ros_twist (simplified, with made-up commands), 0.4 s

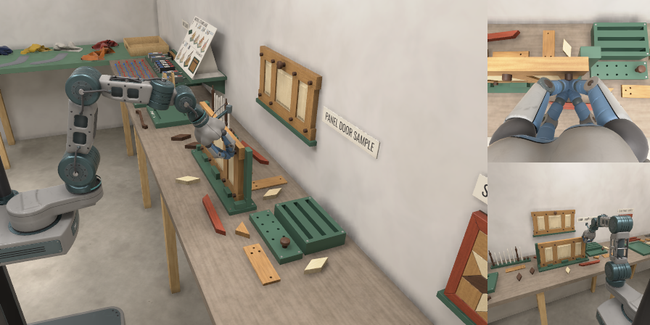R 702 12 230, 55 5 -83, -52 -76 -40, 0, tips 0 -9 159, 10 0 158, 0 8 158, -9 0 158. Base. Camera 389 -1197 888, 26 84 -49, 96 -29 2

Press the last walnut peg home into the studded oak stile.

twist: {linear: {x: -0.084, y: -0.011, z: 0.003}, angular: {x: 0.00, y: 0.00, z: 0.00}}
gripper: {position: 0.016}
thumb: {thumb_x: 0.000, thumb_y: -0.134, thumb_z: 0.068}
index: {index_x: 0.156, index_y: 0.000, index_z: 0.104}
middle: {middle_x: 0.000, middle_y: 0.155, middle_z: 0.106}
ring: {ring_x: -0.158, ring_y: 0.000, ring_z: 0.108}
cmd_vel: {linear: {x: 0.003, y: 0.000}, angular: {z: 0.000}}
